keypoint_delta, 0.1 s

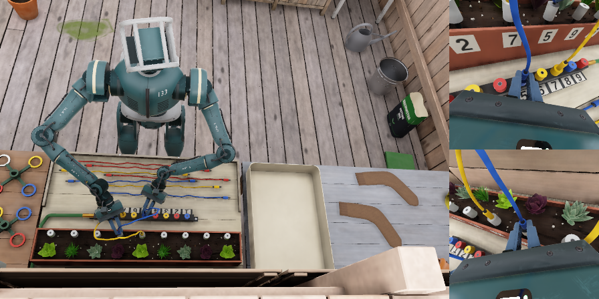R -205 1618 411, 40 60 -69, -86 0 -50, 12. L -102 1703 526, -36 58 -73, -90 1 44, 12. Base. Camera 1775, 14 88 46, 99 -16 0

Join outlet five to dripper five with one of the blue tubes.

R501520498488505498509505510 L500519498513505498491506509 B500500500
